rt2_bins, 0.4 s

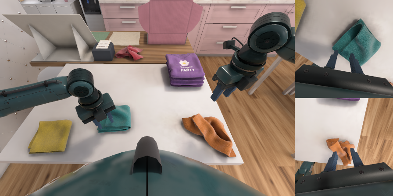R 399 -247 971, 9 0 -100, 34 -94 3, 41. L 367 163 849, 2 -6 -100, 54 -84 6, 37. Base. Head 0 49. Camera 108 0 1288, 66 0 -75, 0 -100 0

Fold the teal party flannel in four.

0 128 128 128 128 128 128 161 127 128 127 130 128 129 170 128 128 128 128 128
